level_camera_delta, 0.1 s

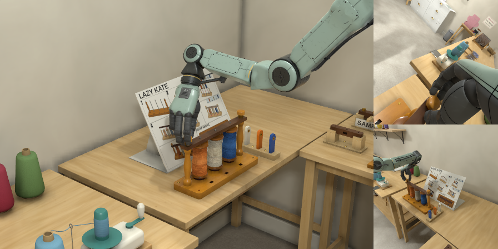R 8 816 1810, -1 100 0, -36 0 -93, 33, tips 20 30 149, 31 81 149, 8 82 150, -13 48 79. Base. Camera 1013, 0 39 92, 100 -1 0

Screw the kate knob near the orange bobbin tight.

R500500500500462499500t500500500i500500500m500500500r500500499 B500500500
